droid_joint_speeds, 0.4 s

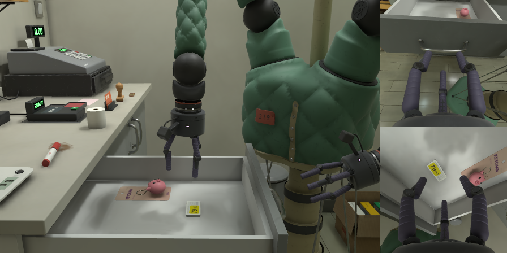R joints -11 29 58 68 140 -34 0, 493 -50 114, 3 -3 -100, 71 -70 4, 74. L joints 66 42 45 105 85 53 -1, 308 188 80, 66 -66 -37, -48 -74 47, 56. Torso joints 330. Camera 1073 583 466, -66 -70 -28, -73 69 -1

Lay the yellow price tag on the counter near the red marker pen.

[-0.05, 0.07, 0.03, -0.01, 0.03, 0.06, 0.08, 0.27, 0.00, 0.00, 0.00, 0.00, 0.00, 0.00, 0.00, 0.45, 0.000]
